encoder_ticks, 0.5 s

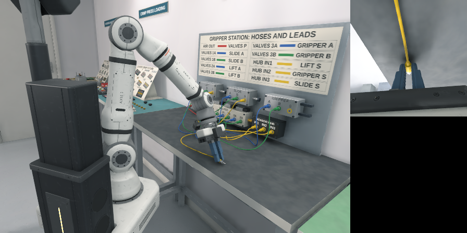R joints 49 1 135 -42 45 106, 213 -337 21, -28 -40 -87, 83 -56 -1, 11. Torso joints 345. Base. Camera -528 -422 408, 90 32 -30, 34 -94 2
2605,2054,3586,1567,2558,3252,11,345,0,0,2048

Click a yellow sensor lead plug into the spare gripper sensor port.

2639,1940,3514,1675,2595,2895,0,345,0,0,2048
